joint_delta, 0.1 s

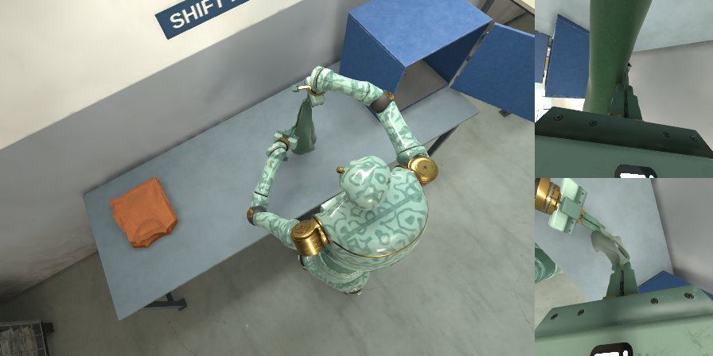R joints 99 15 -59 80 129 -147 -141, 545 -82 502, 35 1 -94, 92 -21 34, 3. L joints 50 26 -51 99 67 -50 12, 564 -7 300, 53 -74 -41, 81 59 -1, 3. Torso joints 419. Base. Camera -120 364 1547, 39 -10 -92, -48 -87 -11

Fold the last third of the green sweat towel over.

R500500500500500500499497 L500500500500500500500497 B500500500
